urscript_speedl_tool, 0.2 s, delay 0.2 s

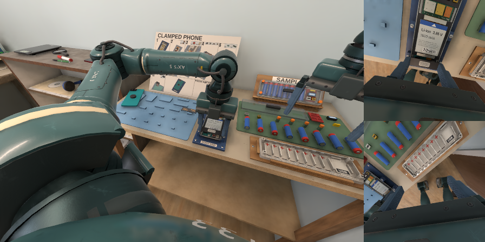R 309 204 244, 0 100 0, 67 0 -74, 110. L 101 325 344, 0 100 0, 94 0 -34, 68. Base. Head 48 40. Camera 379, 0 64 77, 100 0 0

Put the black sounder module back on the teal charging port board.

speedl(in_tool([0.000, 0.000, 0.000, 0.00, 0.00, 0.00]), a=5) # right
rq_move(0) # right
speedl(in_tool([0.001, 0.002, 0.028, 0.00, 0.00, 0.00]), a=5) # left
rq_move(120) # left
set_base([0.000, 0.000, 0.00])
set_head([0.00, 0.00])
